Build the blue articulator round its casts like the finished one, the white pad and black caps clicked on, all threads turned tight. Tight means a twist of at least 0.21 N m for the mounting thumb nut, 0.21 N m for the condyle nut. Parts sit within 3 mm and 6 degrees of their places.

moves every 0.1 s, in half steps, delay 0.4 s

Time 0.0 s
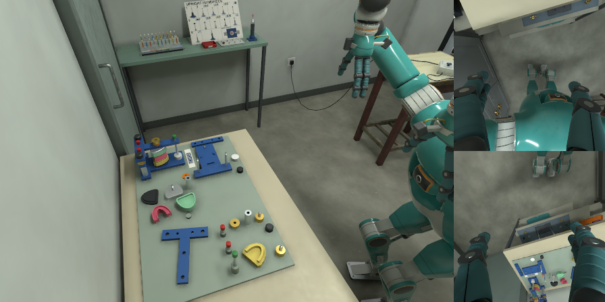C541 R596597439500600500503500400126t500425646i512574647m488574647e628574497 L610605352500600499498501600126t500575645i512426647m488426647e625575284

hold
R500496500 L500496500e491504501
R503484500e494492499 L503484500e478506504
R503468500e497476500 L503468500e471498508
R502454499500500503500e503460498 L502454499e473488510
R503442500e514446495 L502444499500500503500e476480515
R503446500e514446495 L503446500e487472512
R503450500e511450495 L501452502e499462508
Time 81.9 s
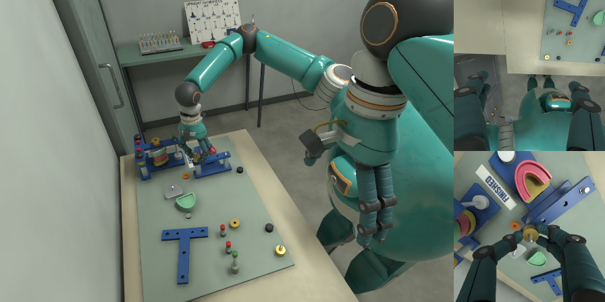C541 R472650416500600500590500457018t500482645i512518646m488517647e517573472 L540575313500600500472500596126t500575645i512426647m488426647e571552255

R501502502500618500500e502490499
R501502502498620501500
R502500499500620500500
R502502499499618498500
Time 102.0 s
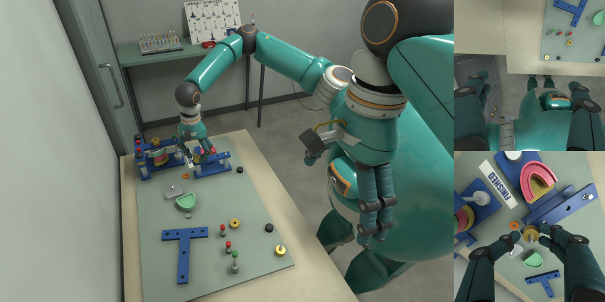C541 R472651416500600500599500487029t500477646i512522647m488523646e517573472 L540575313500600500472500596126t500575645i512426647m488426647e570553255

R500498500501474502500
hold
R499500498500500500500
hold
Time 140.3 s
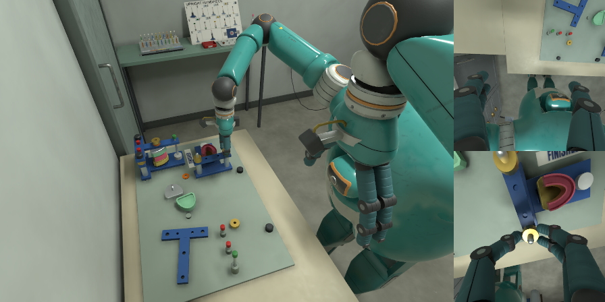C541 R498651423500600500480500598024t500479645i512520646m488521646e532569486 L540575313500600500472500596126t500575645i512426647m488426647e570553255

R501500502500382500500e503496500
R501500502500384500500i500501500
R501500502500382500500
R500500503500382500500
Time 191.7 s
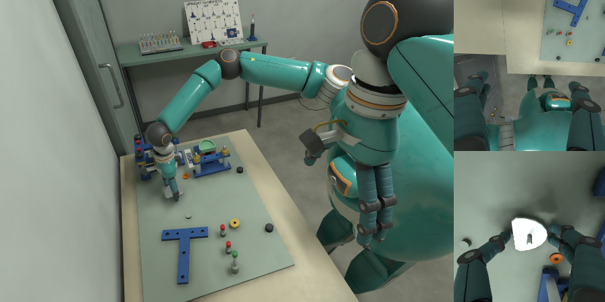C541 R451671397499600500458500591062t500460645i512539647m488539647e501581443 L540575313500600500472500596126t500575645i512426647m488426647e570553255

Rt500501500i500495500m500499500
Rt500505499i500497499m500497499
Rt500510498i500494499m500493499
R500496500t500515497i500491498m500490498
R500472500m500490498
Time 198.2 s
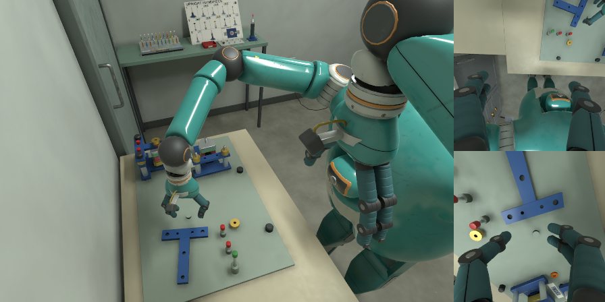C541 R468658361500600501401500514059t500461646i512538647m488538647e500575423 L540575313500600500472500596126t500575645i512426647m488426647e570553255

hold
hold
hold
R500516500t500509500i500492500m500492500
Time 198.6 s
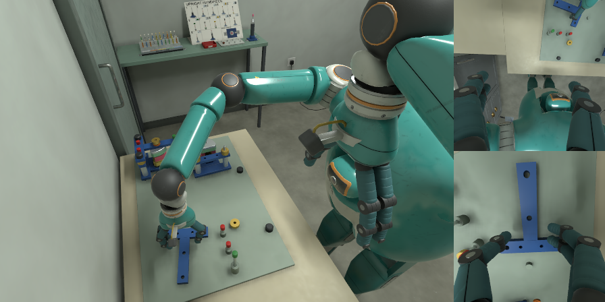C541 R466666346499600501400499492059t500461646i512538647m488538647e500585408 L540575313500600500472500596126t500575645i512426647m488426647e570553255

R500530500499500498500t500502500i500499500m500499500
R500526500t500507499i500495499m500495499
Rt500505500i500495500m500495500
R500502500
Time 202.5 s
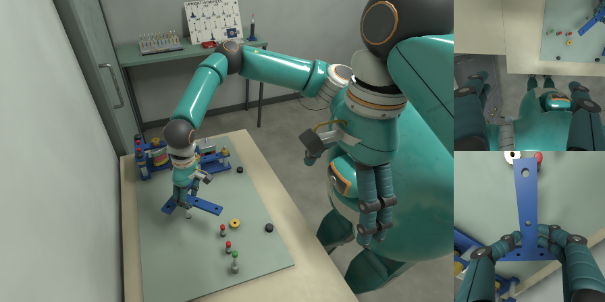C541 R471651375499600500467500406023t500479645i512519646m488519647e501574438 L540575313500600500472500596126t500575645i512426647m488426647e570553255

R515464590500394500500e546490578
R514466591500394500500e550488573
R515464593503394500500e553490568
R516462592503394500500e555492564
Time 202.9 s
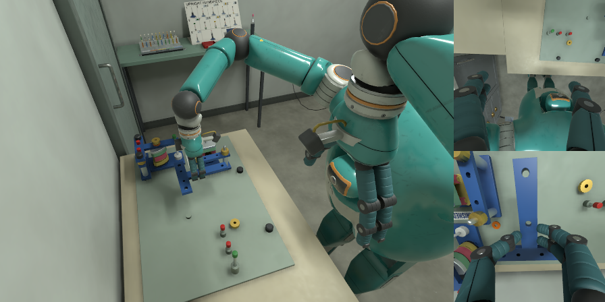C541 R474644394500600499543500410023t500479645i512519646m488519647e508572457 L540575313500600500472500596126t500575645i512426647m488426647e570553255

R515470590502396499500e556494558
R513490584500402500500
R511514571502416499500
R508532541502448499500
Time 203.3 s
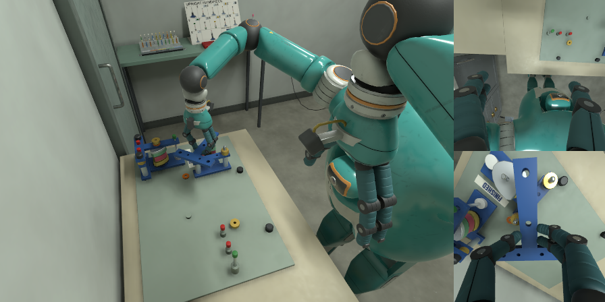C541 R478636414499600499594500465023t500479645i512519646m488519647e519570473 L540575313500600500472500596126t500575645i512426647m488426647e570553255

R503542515500480500500
R500530503
hold
hold
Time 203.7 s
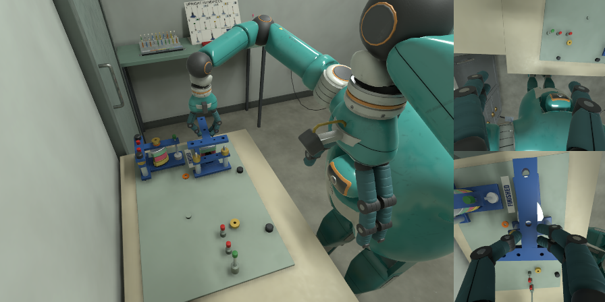C541 R481636430500600500596500529023t500479645i512519646m488519647e530570484 L540575313500600500472500596126t500575645i512426647m488426647e570553255

R502500499
R502508499498500501500
R502516499497500502500
R500520500
R500522500
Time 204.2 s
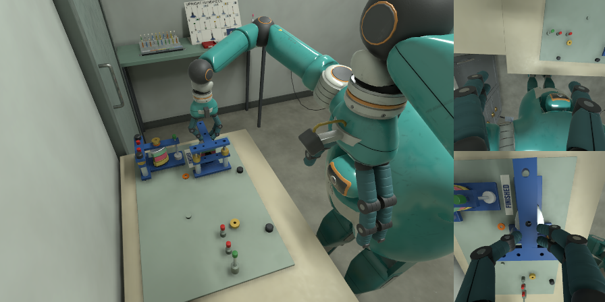C541 R481641431500600499594500533023t500479645i512519646m488519647e531571485 L540575313500600500472500596126t500575645i512426647m488426647e570553255

R500526500
R500524500
R501516502
R500504500
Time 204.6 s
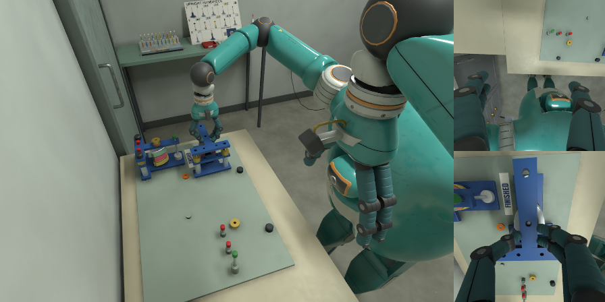C541 R481644431499600498594502533023t500479645i512519646m488519647e531572486 L540575313500600500472500596126t500575645i512426647m488426647e570553255

hold
hold
Rt500507497i500495498m500495498
Rt500501500i500499500m500499500
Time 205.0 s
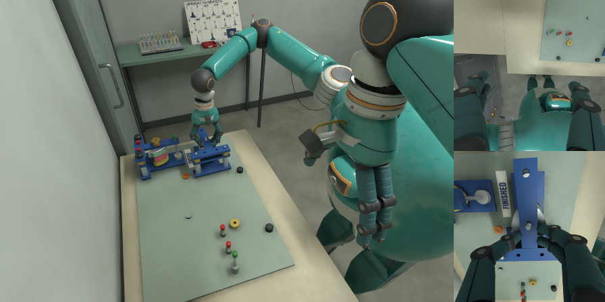C541 R481648431499600498594502533023t500479645i512519646m488519647e531573486 L540575313500600500472500596126t500575645i512426647m488426647e570553255

Rt500498500i500502500m500502500
Rt500497500i500503500m500503500
Ri500504500m500503500
Ri500503500
hold
Ri500502500
hold
R500498500
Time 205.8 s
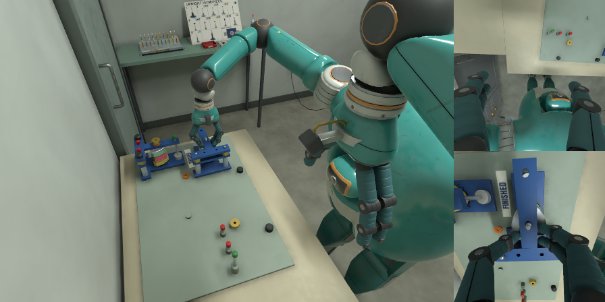C541 R481648431499600498594502533029t500476645i512522646m488522647e531573486 L540575313500600500472500596126t500575645i512426647m488426647e570553255

R500484500
R500458497m500501500
R504448478
R511458443500504500500m500501500
R515482411499506498500i500500501e457488457
R516508392502508499500t500499500
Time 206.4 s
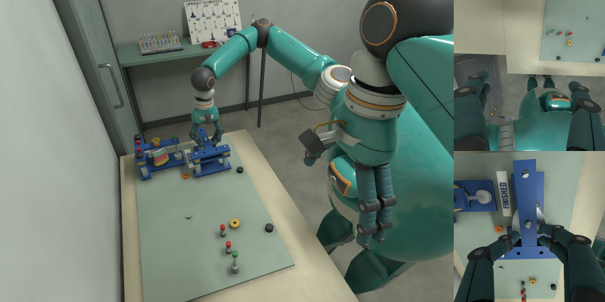C541 R481646430499600498594502533031t500475645i512524646m488523647e531573486 L540575313500600500472500596126t500575645i512426647m488426647e570553255

R519526386502508499500
R520532384500508500500
R519532386500508500500
R519530386500508500500e443510410
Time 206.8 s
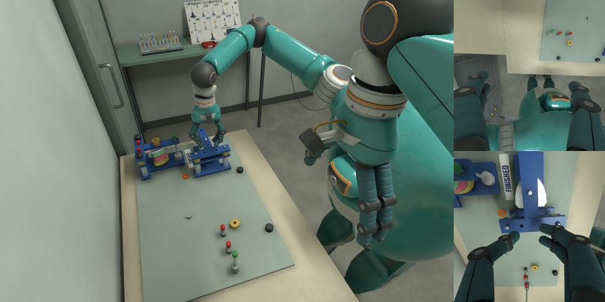C541 R483639417499600498595501530031t500475645i512524646m488524647e526571481 L540575313500600500472500596126t500575645i512426647m488426647e570553255

R521530382500508500500e448510400
R521530382500508500500e454514395
R519530386500508500500e463518394
R520532387499508498500e471522391
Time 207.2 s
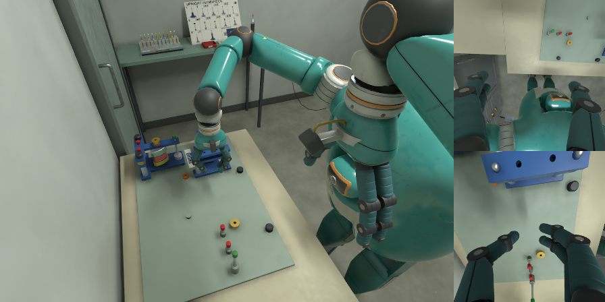C541 R487646392500600499597501524032t500475645i512524647m488524647e512573465 L540575313500600500472500596126t500575645i512426647m488426647e570553255

R518528401499508498500
R515530428500506500500
R507524458
R501512484
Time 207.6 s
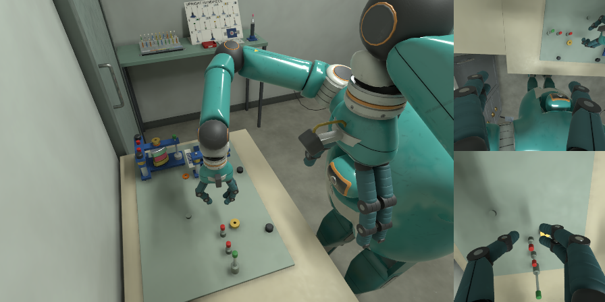C541 R492652367500600500598500518032t500475645i512524647m488524647e502576442 L540575313500600500472500596126t500575645i512426647m488426647e570553255

hold
hold
hold
R500520500t500505500i500494500m500495500
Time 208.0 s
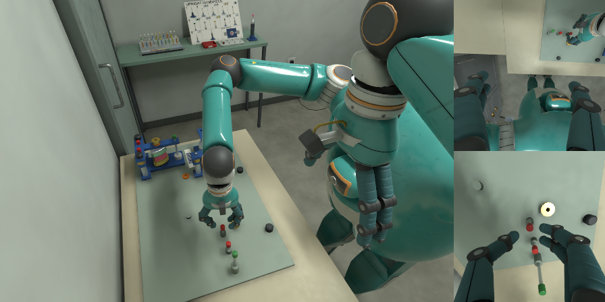C541 R494658354500600501599500515032t500475645i512524647m488524647e499580426 L540575313500600500472500596126t500575645i512426647m488426647e570553255

R501536502
R501528502t500505500i500494500m500495500
R500508500t500501500i500498500m500499500
Rt500505499i500496499m500496499
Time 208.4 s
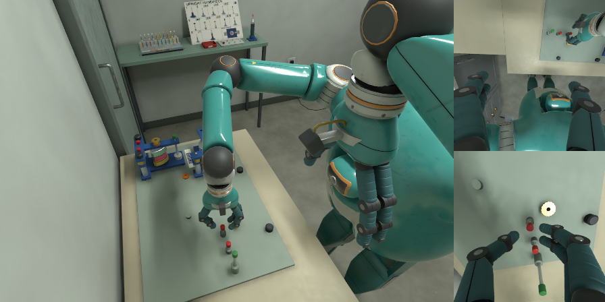C541 R494658354500600500599500515032t500475645i512524647m488524647e499580426 L540575313500600500472500596126t500575645i512426647m488426647e570553255

Rt500502499i500498499m500498499
Rt500504501i500496501m500497499
Rt500507499i500492497
Rt500507499
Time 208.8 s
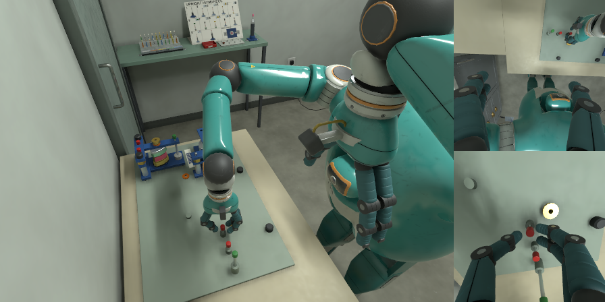C541 R494663354500600500599500515022t500479645i512518647m488519647e499583425 L540575313500600500472500596126t500575645i512426647m488426647e570553255

Rt500509498i500492497
Rt500508498i500492497
hold
Ri500492496
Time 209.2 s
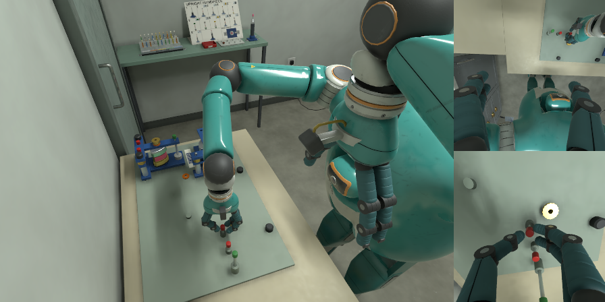C541 R494663354500600500599500515012t500485645i512512646m488516646e499583425 L540575313500600500472500596126t500575645i512426647m488426647e570553255

hold
hold
hold
R500480500
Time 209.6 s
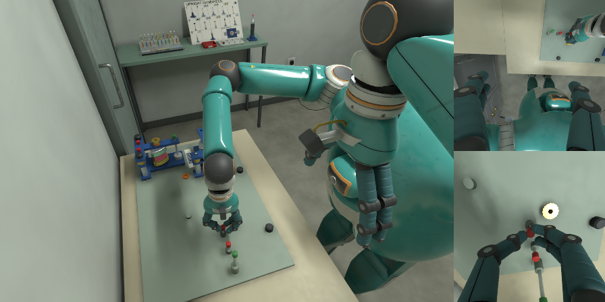C541 R494663354500600500599500515008t500489645i512512645m488516646e499583425 L540575313500600500472500596126t500575645i512426647m488426647e570553255

R498462504500502500500
R490452524500508500500e505468528
R483454552500516500500e509466550
R473456579500526500500e515468576
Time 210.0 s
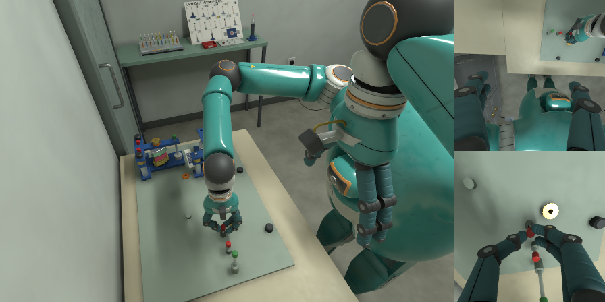C541 R494663354500600500599500515008t500489645i512511645m488516646e499583425 L540575313500600500472500596126t500575645i512426647m488426647e570553255

R465456599500532500500e522472592
R460458610500536500500e528478598
R462458608502536499500e535476593
R462456608502536499500
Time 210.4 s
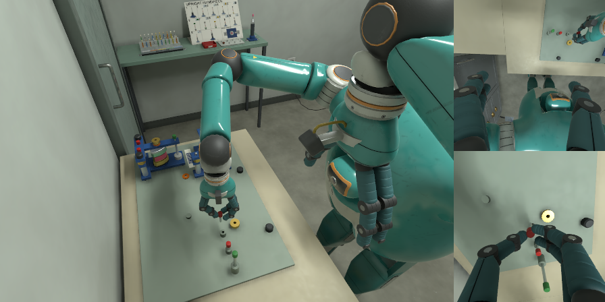C541 R491653361500600500600500507008t500489645i512511645m488516646e500578431 L540575313500600500472500596126t500575645i512426647m488426647e570553255

R462458608500536500500
R464460607500536500500
R465462602502534499500
R471470580502526499500
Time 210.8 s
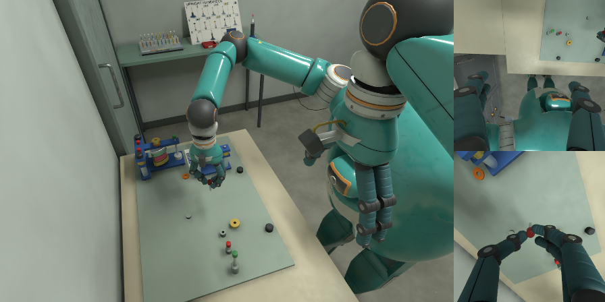C541 R483643384500600500598500480008t500489645i512511645m488516646e506572452 L540575313500600500472500596126t500575645i512426647m488426647e570553255

R481482556500518500500e523490528
R491494529
R496498508501504502500
hold
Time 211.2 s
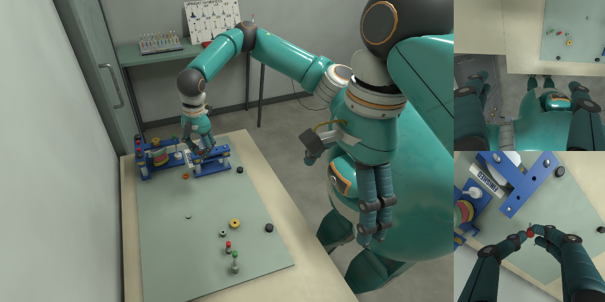C541 R476635406500600499590500456008t500489645i512511645m488516646e515570468 L540575313500600500472500596126t500575645i512426647m488426647e570553255

hold
R509504516
R519510533
R520516535
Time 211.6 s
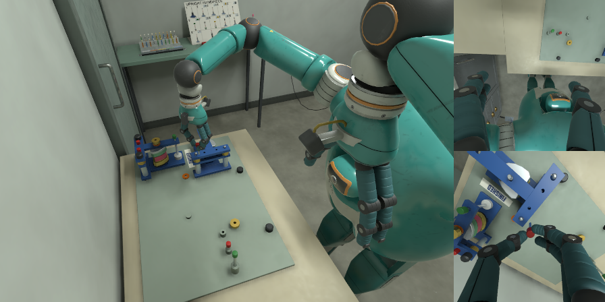C541 R474634412500600500587500450008t500489645i512511645m488516646e518568472 L540575313500600500472500596126t500575645i512426647m488426647e571552255

R513518525500498500500
R507518513
R502516503
hold
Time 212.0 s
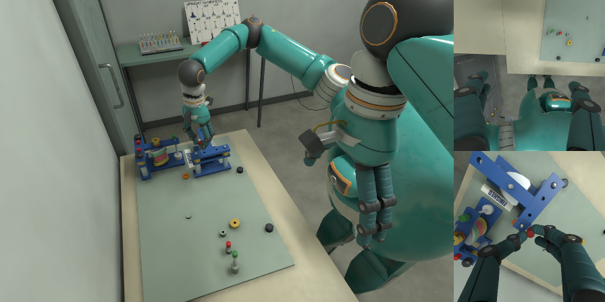C541 R476635416500600500587500450008t500489645i512511645m488516646e521569475 L540575313500600500472500596126t500575645i512426647m488426647e570552255

R500502500
hold
hold
R500518500
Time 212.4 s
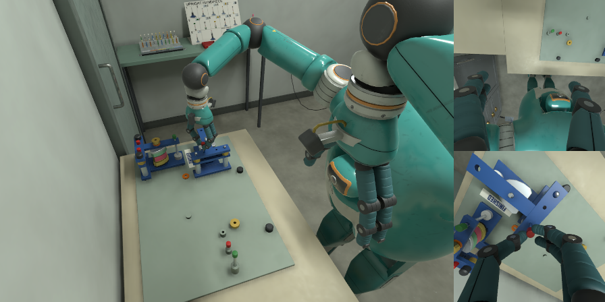C541 R478639418500600500587500451008t500489645i512511645m488516646e523570477 L540575313500600500472500596126t500575645i512426647m488426647e571552255

R500534500
R500536500
R500526500
R500516500
hold
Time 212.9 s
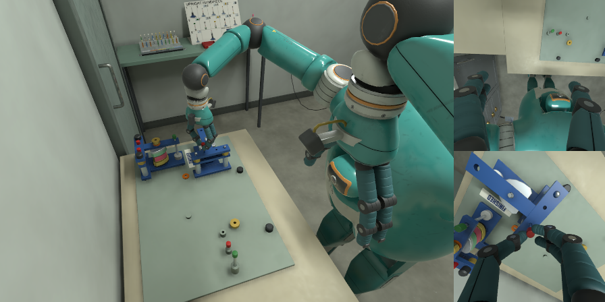C541 R478640418500600500587500451008t500489645i512511645m488516646e522570477 L540575313500600500472500596126t500575645i512426647m488426647e571552255

hold
hold
Rt500503499i500496498
Rt500499500i500499500
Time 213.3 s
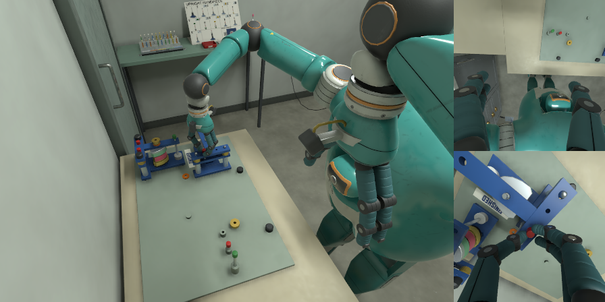C541 R478646418500600500587500451008t500489645i512511645m488516646e522572477 L540575313500600500472500596126t500575645i512426647m488426647e571552255

R500498500t500498500i500501500m500502500
Rt500497500i500503500m500503500
Rm500502500
Rm500499500
Rt500496500
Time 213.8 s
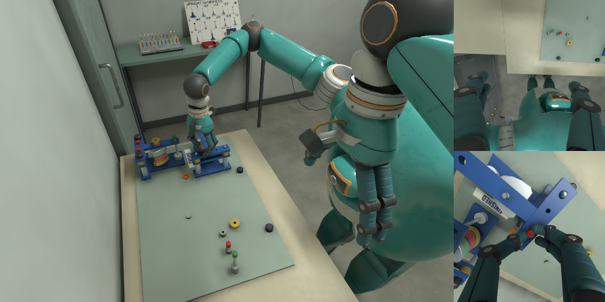C541 R478646418500600500587500451008t500488645i512512645m488516646e522572477 L540575313500600500472500596126t500575645i512426647m488426647e571552255

Ri500502501m500499500
Rm500500501
R500498500t500498501i500502502m500501501
R500488500i500502501
R500472500t500499500
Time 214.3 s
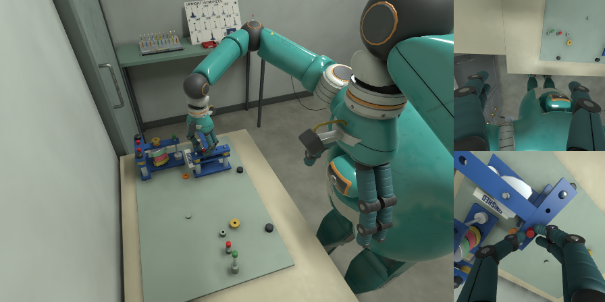C541 R478646418500600500587500451014t500485645i512515645m488517646e522572477 L540575313500600500472500596126t500575645i512426647m488426647e571552255

R500470500
hold
hold
R501500502
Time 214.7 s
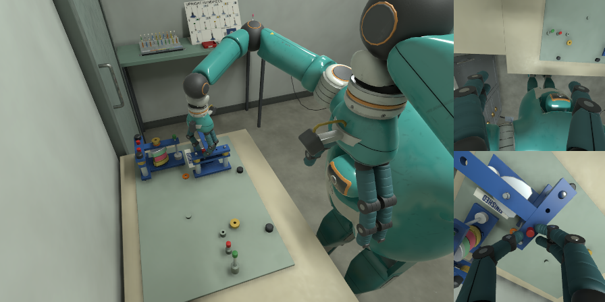C541 R478645418500600500587500451019t500481646i512517646m488518647e522572477 L540575313500600500472500596126t500575645i512426647m488426647e571552255

hold
Rt500497501i500503501m500503501
Rt500484505i500516504m500516504
Rt500468505i500536504m500536504
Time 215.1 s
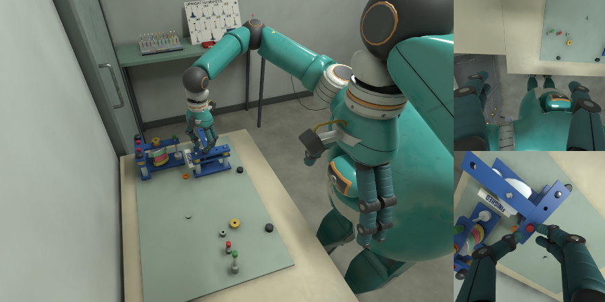C541 R478641418500600500587500451019t500481645i512518646m488518647e522571477 L540575313500600500472500596126t500575645i512426647m488426647e571552255

Rt500454501i500548500m500547500
Rt500459496i500541496m500542496
Rt500472495i500526495
Rt500487496
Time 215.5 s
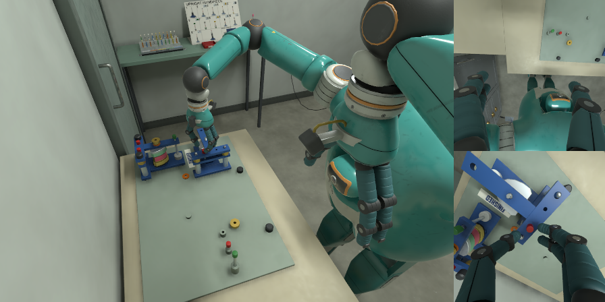C541 R478641418500600500587500451036t500473648i512526649m488526649e522571478 L540575313500600500472500596126t500575645i512426647m488426647e571552255

hold
hold
R493498497500538500500t500508500i500492500m500492500
R488498497500576500500t500512500i500488500m500488500e491494491
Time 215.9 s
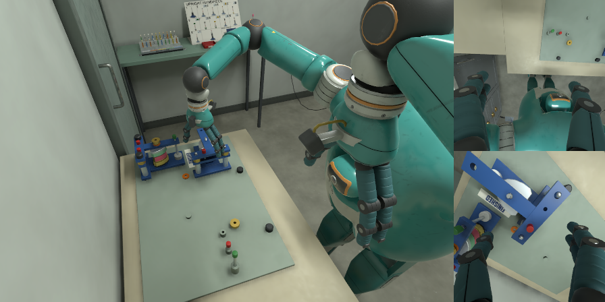C541 R478641418500600500587500451126t500427647i512571647m488571647e522571478 L540575313500600500472500596126t500575645i512426647m488426647e571552255

R485496496500594500500t500512500i500489500m500489500e490492490
R482496496500602500500t500509499i500490499m500490499e490494490
R483498497500604500500t500507500i500489500m500489500e490498490
R483496497500604500500t500505500i500489500m500489500e491496491
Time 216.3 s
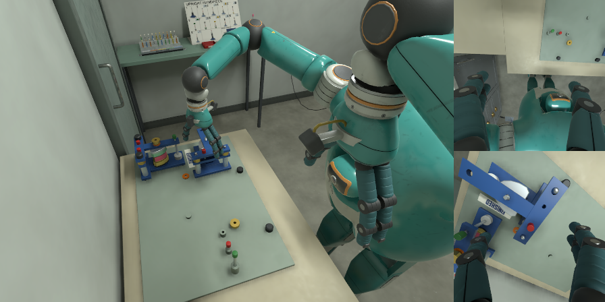C541 R477641418500600500577500436122t500430646i512569647m488569647e522571477 L540575313500600500472500596126t500575645i512426647m488426647e571552255

R485494496500604500500t500505500i500488500m500488500e493492490
R484496494498604501500t500506499i500488497m500489497e493496490
R485496496498604501500t500507500i500488493m500489493e491496491
R483496497500604500500t500508500i500487487m500488487e490496490
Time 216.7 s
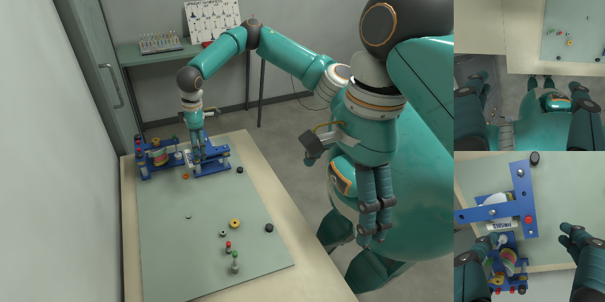C541 R473640418500600500512500401096t500442646i512555647m488555647e520570475 L540575313500600500472500596126t500575645i512426647m488426647e571552255

R482494496500606500500t500509498i500488487m500488487e491494487
R483496497500606500500t500509494i500490490m500489490e492496489
R485496496500604500500t500509491i500491495m500490495e492492489
R485496496500606500500t500510488i500498498m500497498e492494489
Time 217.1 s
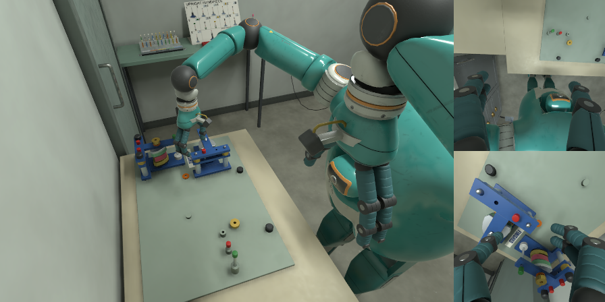C541 R470639417500600500440500420074t500449646i512540642m488540643e519569473 L540575313500600500472500596126t500575645i512426647m488426647e571552255

R482496496500604500500t500512489i500496500m500496500e492496489
R483496497500604500500t500510492e492496489
R485496496500604500500t500507496e493490487
R485496496500606500500t500504500i500499500m500499500e493492487
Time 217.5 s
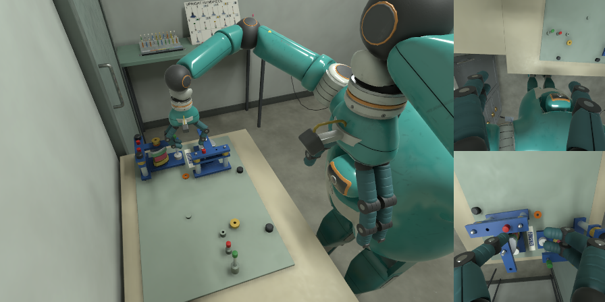C541 R466638416500600500401500486050t500460639i512527631m488527631e517568470 L540575313500600500472500596126t500575645i512426647m488426647e570552255

R482498496500606500500t500496503i500498499m500497499e492494486
R483506497500600500500t500503500i500499500m500499500e491496487
R488528497501570502500t500503499
R494556499501536502500
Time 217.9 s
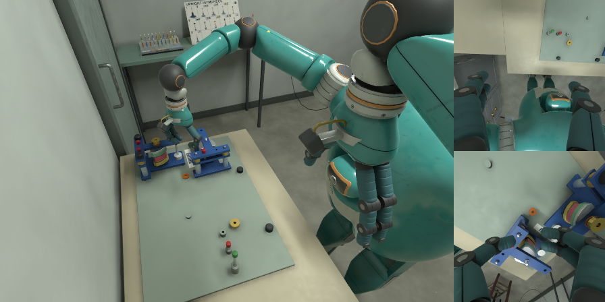C541 R463637415500600500419500559036t500472629i512525631m488525631e516567467 L540575313500600500472500596126t500575645i512426647m488426647e570552255

R497570500500514500500
R500570500
R500570500
R500568500
